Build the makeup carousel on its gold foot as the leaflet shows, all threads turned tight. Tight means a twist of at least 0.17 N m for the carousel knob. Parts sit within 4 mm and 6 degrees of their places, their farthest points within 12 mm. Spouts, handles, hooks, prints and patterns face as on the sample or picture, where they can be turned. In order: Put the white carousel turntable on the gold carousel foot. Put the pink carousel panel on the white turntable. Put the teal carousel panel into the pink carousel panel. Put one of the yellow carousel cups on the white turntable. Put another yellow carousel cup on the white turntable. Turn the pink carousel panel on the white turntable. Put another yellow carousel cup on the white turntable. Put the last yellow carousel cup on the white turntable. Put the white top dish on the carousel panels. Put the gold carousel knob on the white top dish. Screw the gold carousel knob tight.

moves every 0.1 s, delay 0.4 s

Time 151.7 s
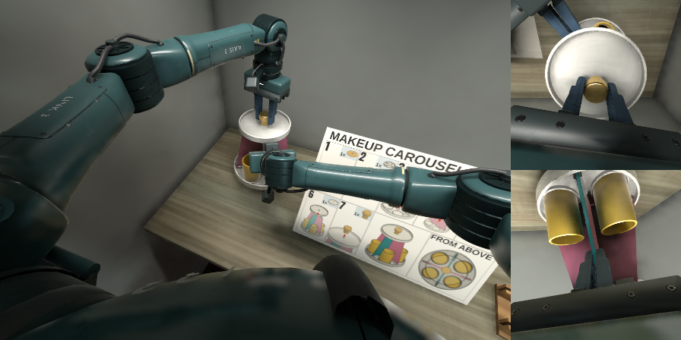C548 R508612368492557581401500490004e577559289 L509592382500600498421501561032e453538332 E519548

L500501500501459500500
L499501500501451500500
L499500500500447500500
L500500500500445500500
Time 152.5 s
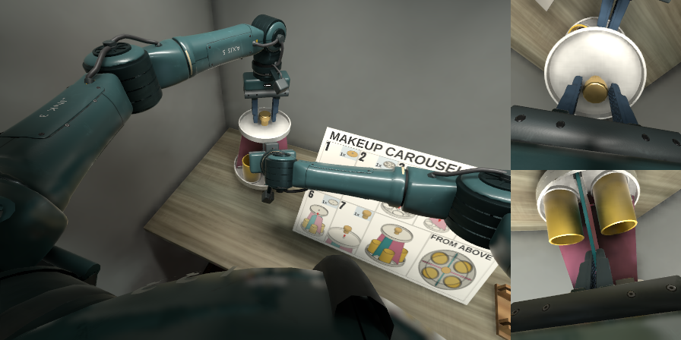C548 R508612368492557581401500490004e577559289 L508592382501600499403501478041e452538332 E519548

L500500500501446500500
L499500500501446500500
L500500500500445500500
L500500500500446500500
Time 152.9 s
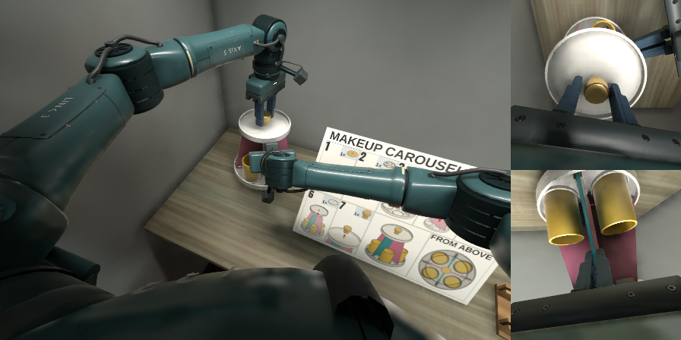C548 R508612368491557581401500490004e577559289 L509592382500600498449499414041e452538332 E519548

L500500500500445500500
L500500500500446500500
L500500500501445501500
L500500500501446501500
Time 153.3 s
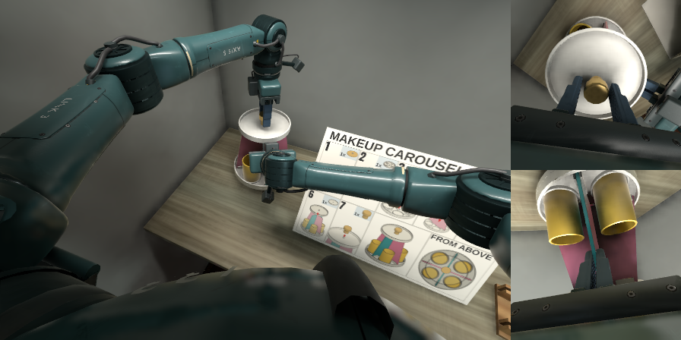C548 R508612368491557581401500490004e577559289 L509592382501600499528499404041e452538332 E519548

L500500500500446500500
L500500500500446500500
L500500500500445500500
L500499500501445500500
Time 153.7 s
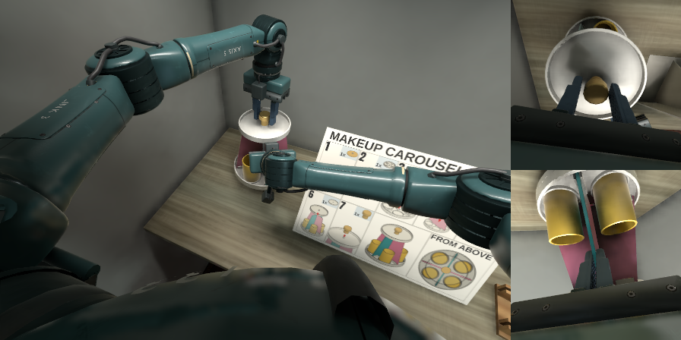C548 R508612368491557581401500490004e577559289 L509592382500600499589499454041e452539332 E519548

L499500500501446500500
L500500500500447500500
L500500500500455500500
L500500500500465501488
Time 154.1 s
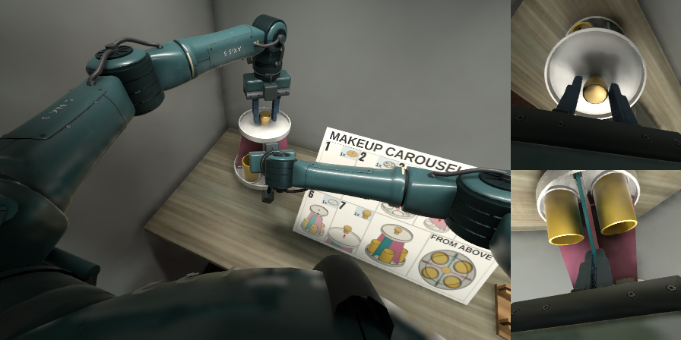C548 R508612368491557581401500490004e577559289 L509592382501600499594500533041e452539332 E519548

L500500500500479500500
L501500500500494500500
L500500500500512500500
L500500500500528500500
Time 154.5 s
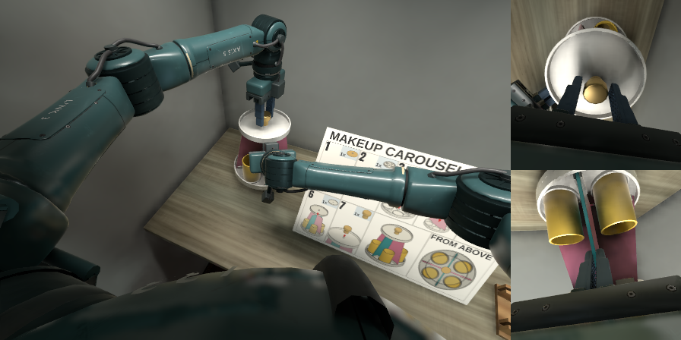C548 R508612368491557581401500490004e577559289 L508592382501600499550501587041e452539332 E519548

L500500500500541500496
L500500500499550500500
L500500500499554500500
L500500500500554500500
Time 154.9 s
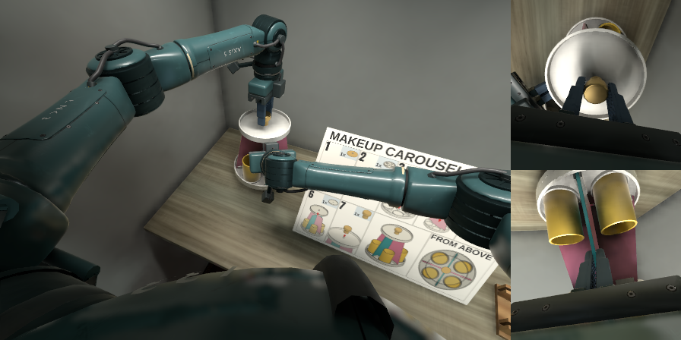C548 R508612368492557581401500490004e577559289 L509592382500600499551501586033e452539332 E519548

L500500500500554500500
L500500500499554500500
L500500500499554500500
L500500500500555500500
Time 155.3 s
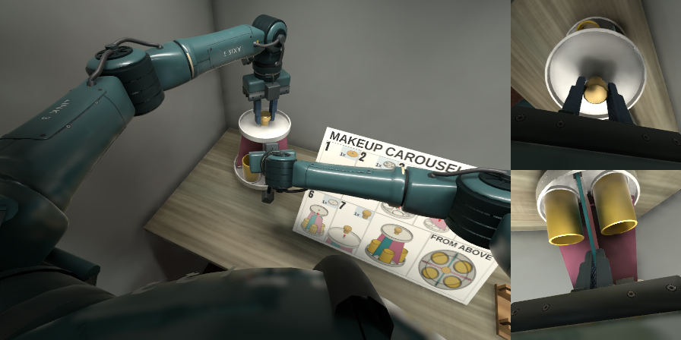C548 R508612368492557581401500490004e577559289 L509592382501600499596500529032e452539332 E519548

L500500500500555500500
L500500500500554500500
L500500500499554500500
L500500500499554500500
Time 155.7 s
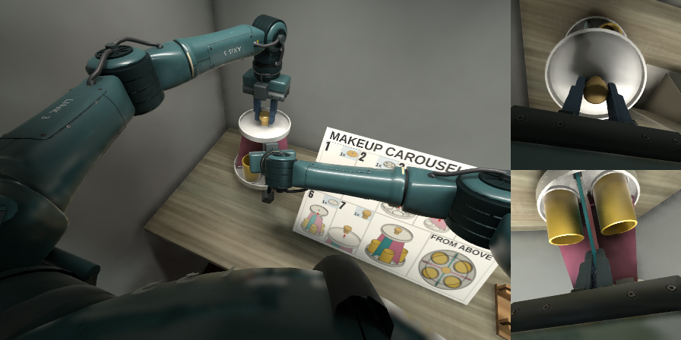C548 R508612368492557581401500490004e577559289 L509592382501600499587499451032e452539332 E519548

L500500500500555500500
L500500500500554499500
L500500500499554500500
L500500500499554500500
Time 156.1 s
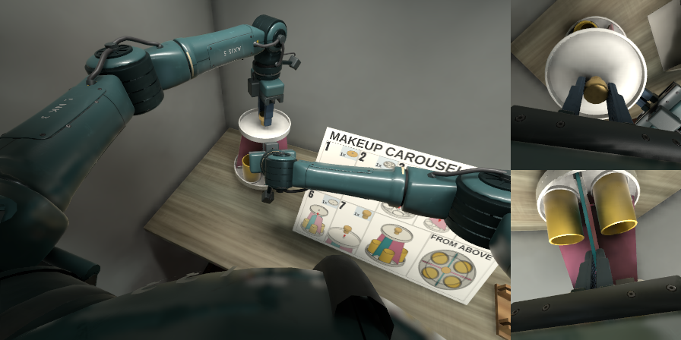C548 R508612368492557581401500490004e577559289 L509592382500600499524499403032e452539332 E519548

L500500500500554500500
L500500500500555500500
L500500500499554500500
L500500500499554500500
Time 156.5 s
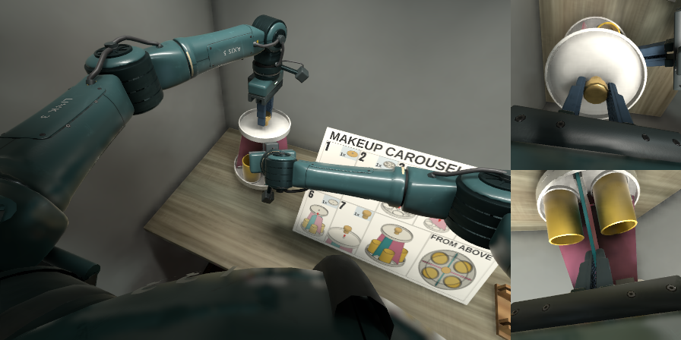C548 R508612368492557581401500490004e577559289 L509592382500600499446499416032e452539332 E519548

L500500500500555500500
L500500500500554500500
L500500500500546500500
L500500500500535500500
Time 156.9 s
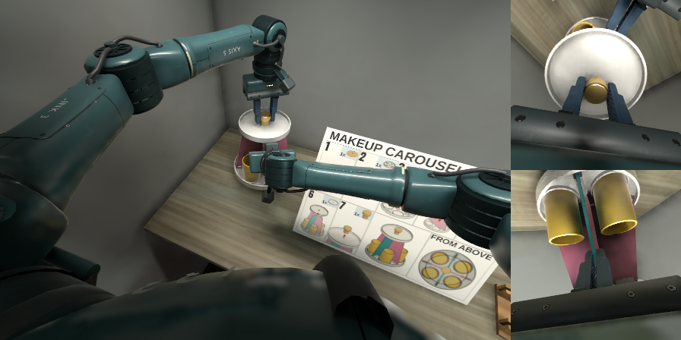C548 R508612368492557581401500490004e577559289 L509592382501600499402500481032e452538332 E519548

L500500500500519500500
L500500500500507500500
hold
hold
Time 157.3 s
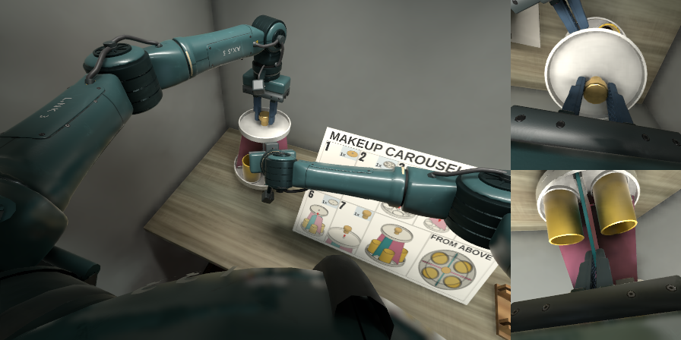C548 R508612368492557581401500490004e577559289 L509592382501600499414501551032e452538332 E519548

L500500500500486500510
L500500500500472500509
L500500500500459500500
L500500500500450500500
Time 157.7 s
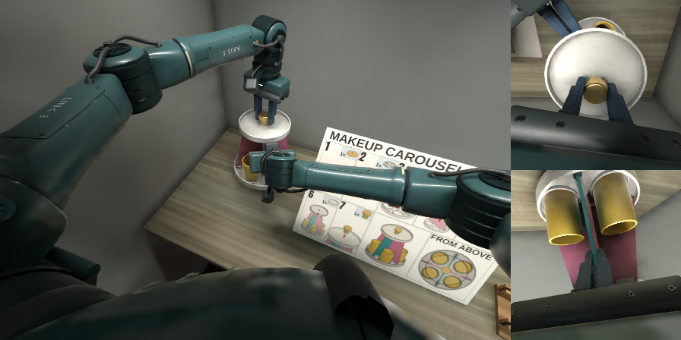C548 R508612368492557581401500490004e577559289 L509592382501600499420501560032e452538332 E519548

L500500500500446500500
L500500500500446500500
L500500500500446500500
L500500500500446501500
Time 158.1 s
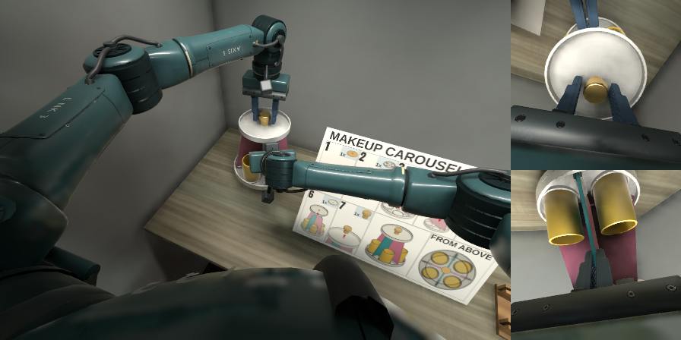C548 R508612368491557581401500490004e577559289 L509592382501600499402501517041e452538332 E519548

L500500500500446501500
L500500500501446500500
L500500500501446500500
L500500500500446500500
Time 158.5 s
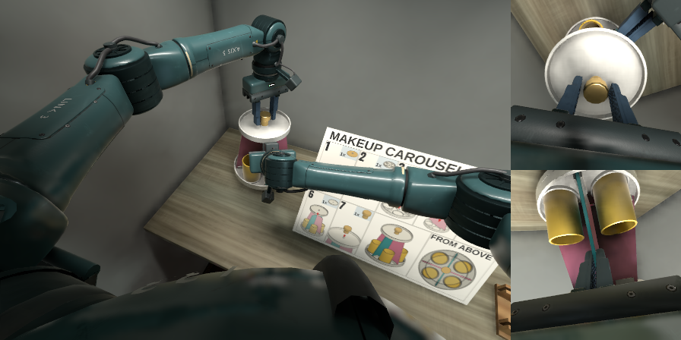C548 R508612368491557581401500490004e577559289 L509592382501600499419500441041e452539332 E519548

L500500500500446500500
L500500500500446500500
L500500500500446500500
L500500500501446500500e500498501
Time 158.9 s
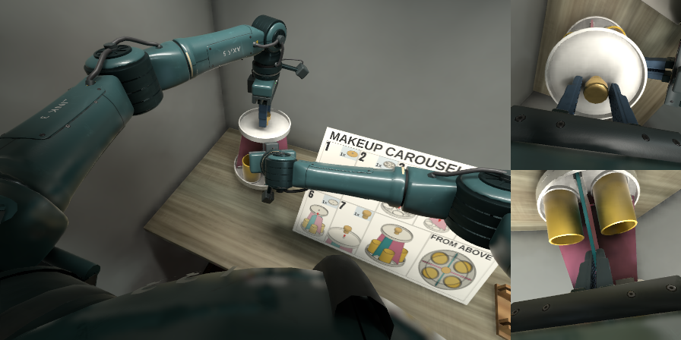C548 R508612368492557581401500490004e577559289 L509592382501600499487499401041e452539332 E519548

L500500500501446501500
L500500500500446500500
L500501499500446500500
L500500500500446500500
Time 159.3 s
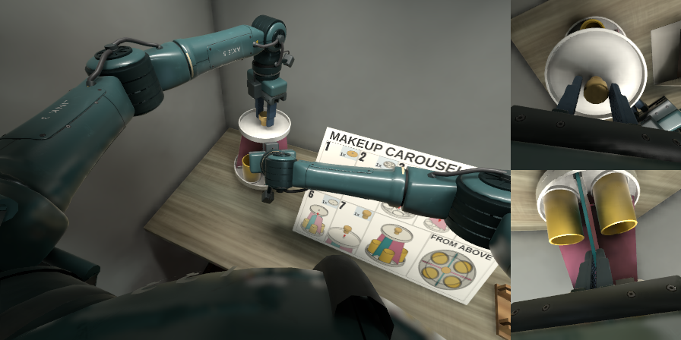C548 R508612368491557581401500490004e577560289 L509592382501600499563498422041e452539332 E519548

L500500500500446500500
L500500500500446501500
L500500500500446501500
L500499500501448500500
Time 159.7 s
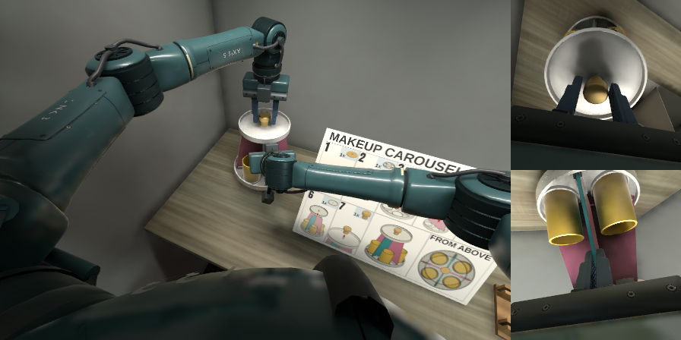C548 R508612368492557581401500490004e576560289 L509593382501600499600499492041e452539332 E519548

L499500500501455500500
L500500500500464500488
L500500500500480500500
L500500500500494500500
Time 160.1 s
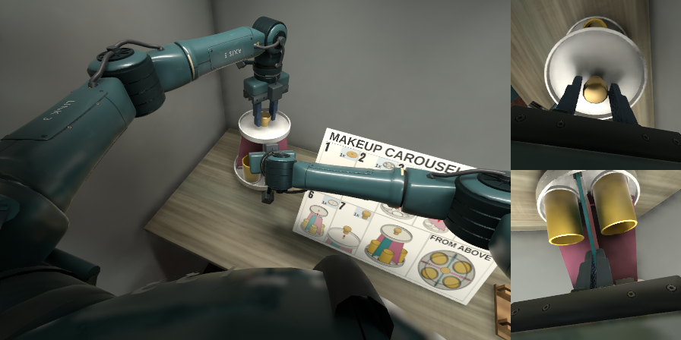C548 R508612368491557581401500490004e576560289 L509593382500600499575501566041e452540332 E519548

L500500500500512500500
L500501500500527500500
L500501500500541500496
L500501500499550500500
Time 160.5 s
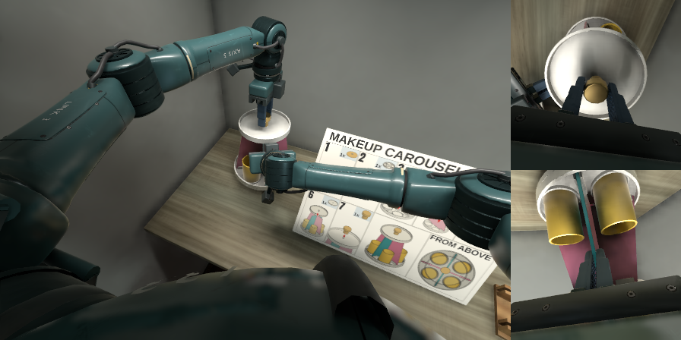C548 R508612368491557581401500490004e576560289 L509593382501600499540501592033e452540332 E519548

L500501500499553500500
L500501500500554500500
L500501500500554500500
L500501500500554500500
